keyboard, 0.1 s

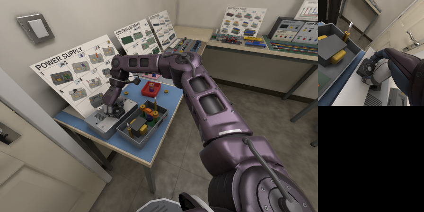R -187 405 361, 0 100 0, -53 0 -85, 43, tips 13 12 104, 20 67 105, 5 67 105, -8 34 53, -18 33 48. Base. Head -31 46. Camera 482, 0 72 70, 100 0 0

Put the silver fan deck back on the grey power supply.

> r1 x15 ring 0 0 -1
